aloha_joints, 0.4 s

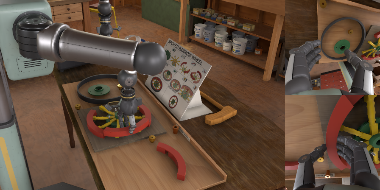R joints 86 41 -115 123 -68 -17 79, 378 -183 834, 0 0 -100, 1 100 0, 22, tips 0 -23 145, 23 20 146, 0 16 146, -23 20 146. L joints 118 66 -133 97 -69 23 -148, 476 409 957, -7 -23 -97, 6 -97 23, 64, tips 0 42 145, 23 -39 147, 0 -39 147, -23 -39 147. Torso joints 769. Base. Camera 20 -1168 1587, 34 80 -49, 92 -40 0
[2.066, 1.147, -2.319, 1.699, -1.204, 0.397, -2.578, 0.51, 0.000, 0.042, 0.145, 0.023, -0.039, 0.147, 0.000, -0.039, 0.147, -0.023, -0.039, 0.147, 1.504, 0.722, -2.002, 2.146, -1.187, -0.296, 1.385, 0.18, 0.000, -0.023, 0.145, 0.023, 0.020, 0.146, 0.000, 0.016, 0.146, -0.023, 0.020, 0.146, 0.769, 0.000, 0.000, 0.000]

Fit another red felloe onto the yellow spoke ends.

[2.066, 1.148, -2.319, 1.699, -1.204, 0.396, -2.578, 0.51, 0.000, 0.042, 0.145, 0.023, -0.039, 0.147, 0.000, -0.039, 0.147, -0.023, -0.039, 0.147, 1.491, 0.717, -2.005, 2.140, -1.180, -0.307, 1.382, 0.06, 0.000, 0.002, 0.133, 0.023, 0.007, 0.142, 0.000, 0.003, 0.141, -0.023, 0.007, 0.142, 0.769, 0.000, 0.000, 0.000]
